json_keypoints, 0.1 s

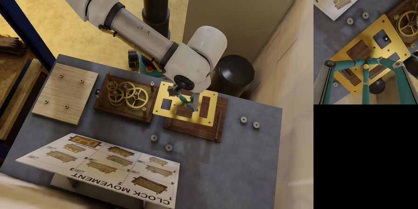R 589 54 132, 1 -1 -100, -100 -4 -1, 8, tips 0 -10 199, 8 5 199, -11 7 199. Base. Camera 893 -77 872, -38 3 -93, 9 100 0
{"arm": {"points": [587.7, 56.0, 252.1, 603.3, 54.8, 132.3, 575.1, 53.7, 132.0], "thumb": [0.0, -9.6, 198.5], "index": [8.1, 4.8, 199.2], "middle": [-10.6, 6.5, 199.1]}, "base": [0.0, 0.0, 0.000]}

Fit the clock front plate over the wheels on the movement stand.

{"arm": {"points": [567.4, 8.5, 255.5, 581.2, 4.8, 135.6, 553.5, 3.9, 135.6], "thumb": [0.0, 5.3, 192.3], "index": [-11.9, -6.6, 189.6], "middle": [9.9, -5.5, 189.5]}, "base": [0.0, -0.1, 0.000]}
